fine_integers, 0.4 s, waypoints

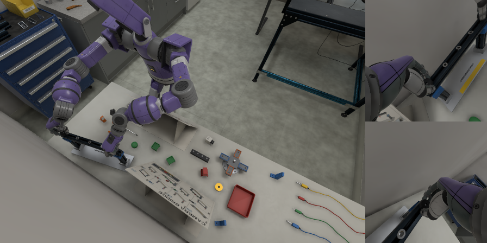R 653 -149 207, 0 0 -100, 50 -87 0, 21, tips 14 29 124, 24 65 125, 6 66 125, -10 41 58. L 589 153 207, 0 1 -100, -98 17 0, 19, tips 24 -30 124, 24 -65 125, 6 -63 124, -10 -40 59. Base. Camera 725 619 1063, -45 -25 -85, -50 87 1
65323,-14892,20696,-30334,-8099,-16,2119,1363,2907,12375,2395,6502,12504,560,6550,12482,-1031,4141,5802,58878,15264,20713,-20190,24045,80,1920,2445,-2969,12380,2390,-6458,12536,554,-6319,12443,-980,-4018,5904,0,0,0

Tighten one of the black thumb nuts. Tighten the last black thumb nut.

65407,-14886,20713,-31301,-2882,-29,661,1750,4743,11790,2225,5471,12215,545,5659,12087,-1033,4282,5571,58912,15335,20802,-15855,27108,-41,283,884,-4586,11842,2303,-5489,12224,655,-5609,12174,-981,-4116,5700,-2,2,1
